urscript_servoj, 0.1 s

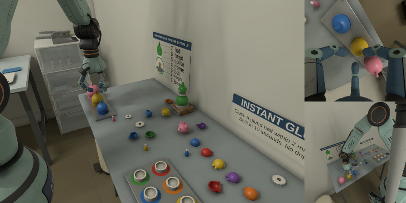R joints -45 22 117 -11 36 -58, 280 305 880, -1 -1 -100, -38 92 0, 35, tips 0 -26 133, 22 13 132, -22 12 132. Torso joints 239. Base. Camera 145 -501 1239, 38 79 -47, 89 -45 -4
servoj([-0.7915, 0.3797, 2.0359, -0.1994, 0.6303, -1.0166])
rq_move(192)
set_thumb([0.000, -0.026, 0.133])
set_index([0.022, 0.013, 0.132])
set_middle([-0.022, 0.012, 0.132])
set_torso([0.239])
set_base([0.000, 0.000, 0.0000])

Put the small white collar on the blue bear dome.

servoj([-0.7123, 0.3518, 2.0679, -0.1903, 0.6159, -1.2064])
rq_move(191)
set_index([0.023, 0.013, 0.132])
set_middle([-0.022, 0.013, 0.132])
